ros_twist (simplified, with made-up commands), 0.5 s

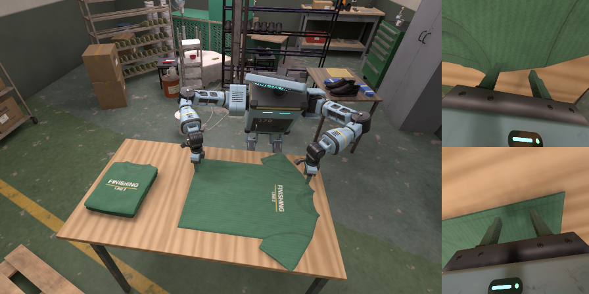R 462 -468 47, 0 0 -100, -100 10 0, 60. L 514 162 43, -1 1 -100, -100 8 1, 60. Base. Camera 1445 -286 1045, -76 -4 -65, -5 100 1

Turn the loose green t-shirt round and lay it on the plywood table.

right_twist: {linear: {x: 0.000, y: -0.001, z: -0.039}, angular: {x: 0.00, y: 0.00, z: 0.00}}
right_gripper: {position: 0.060}
left_twist: {linear: {x: -0.001, y: -0.006, z: -0.040}, angular: {x: -0.01, y: -0.02, z: -0.01}}
left_gripper: {position: 0.060}
cmd_vel: {linear: {x: 0.000, y: 0.000}, angular: {z: 0.000}}
